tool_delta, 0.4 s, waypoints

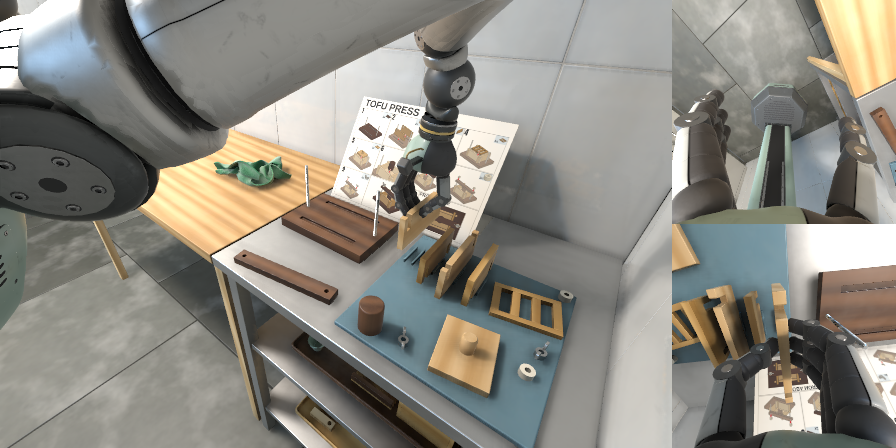R 163 331 560, -5 100 5, -77 -7 63, 6, tips 0 -13 144, 23 11 146, 0 11 146, -23 11 146. L -498 295 584, 0 100 0, 97 0 22, 126, tips 0 76 145, 23 -74 147, 0 -74 147, -23 -74 147. Base. Camera 483, 0 55 83, 100 0 0

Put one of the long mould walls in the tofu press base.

R503518428501501487494t500521489i500488495m500487495r500487495 L500500500500500500500 B500500500
